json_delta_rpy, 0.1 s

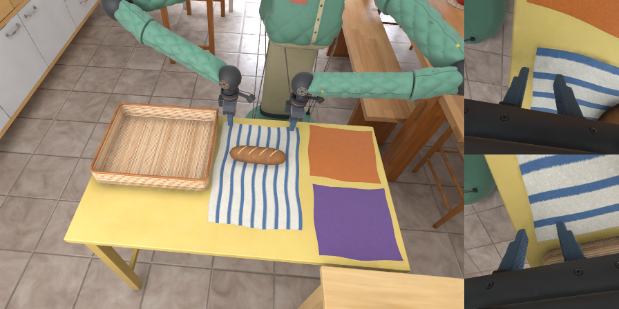R 535 -276 41, 0 4 -100, 100 0 0, 42. L 531 -25 33, 0 -4 -100, 100 0 0, 37. Base. Camera 1398 -185 943, -60 -6 -80, -11 99 1

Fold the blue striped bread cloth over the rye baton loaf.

{"right": {"position": {"x": 0.4, "y": 0.2, "z": -7.1}, "grip": 0.32}, "left": {"position": {"x": 0.0, "y": 0.0, "z": -4.4}}}
